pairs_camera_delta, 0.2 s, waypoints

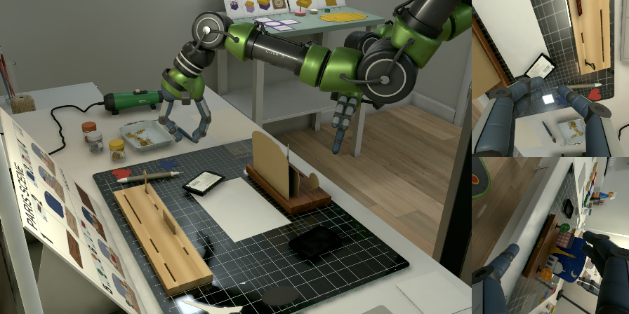R 245 -50 1219, -33 84 -42, -8 -47 -88, 99, tips 0 -59 146, 12 57 146, -12 57 147. L -107 -50 1114, 3 88 48, -100 6 -6, 21, tips 0 19 146, 12 -19 146, -12 -19 147. Base. Camera 634, 0 -88 -47

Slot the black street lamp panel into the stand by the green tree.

R: grip=+1 thumb thumb_x=+0 thumb_y=+0 thumb_z=+0 index index_x=+0 index_y=+0 index_z=+0 middle middle_x=+0 middle_y=+0 middle_z=+0 | L: position x=-63 y=+32 z=-14 rotation rx=-0.5 ry=+3.3 rz=+3.4 grip=-1 thumb thumb_x=+0 thumb_y=+0 thumb_z=+0 index index_x=+0 index_y=+0 index_z=+0 middle middle_x=+0 middle_y=+0 middle_z=+0 | base forward=+0 left=+0 turn_left=+0.0
